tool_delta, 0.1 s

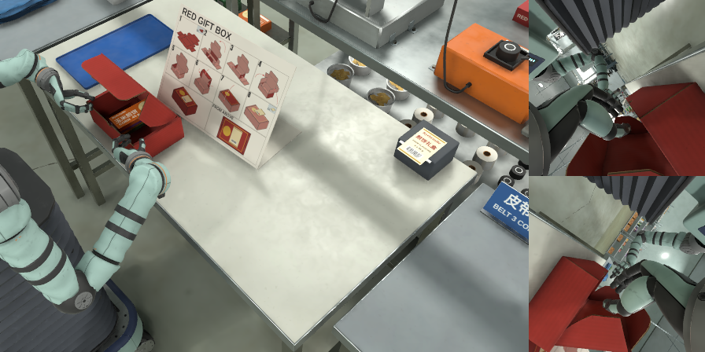R -344 957 882, 11 27 96, -99 0 12, 22, tips 12 22 104, 17 57 106, 3 57 106. L -495 964 1034, 96 28 5, -6 0 100, 22, tips 12 -22 104, 17 -57 105, 3 -57 105. Base. Camera 1870, -1 78 62, 100 1 0

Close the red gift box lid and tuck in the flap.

R501500499500500500499t500500500i500500500m500500500 L500500500500500500501t500500500i500500500m500500500 B500500500
